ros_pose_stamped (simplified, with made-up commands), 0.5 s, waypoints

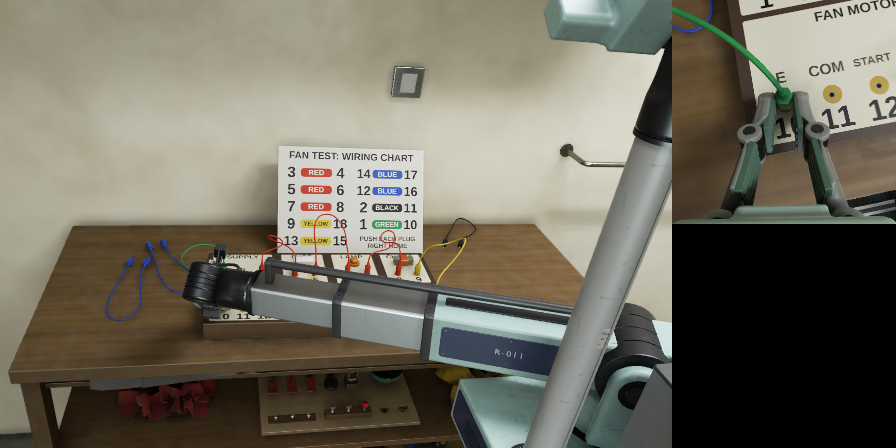R 502 634 77, 68 -12 -72, -18 -98 0, 14. Base. Camera -560 622 884, 85 -18 -49, -16 -98 9
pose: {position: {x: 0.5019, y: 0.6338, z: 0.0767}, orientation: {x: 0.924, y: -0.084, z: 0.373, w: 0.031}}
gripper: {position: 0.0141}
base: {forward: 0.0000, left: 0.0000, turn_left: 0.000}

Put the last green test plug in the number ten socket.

pose: {position: {x: 0.5040, y: 0.6334, z: 0.0627}, orientation: {x: 0.927, y: -0.084, z: 0.363, w: 0.032}}
gripper: {position: 0.0000}
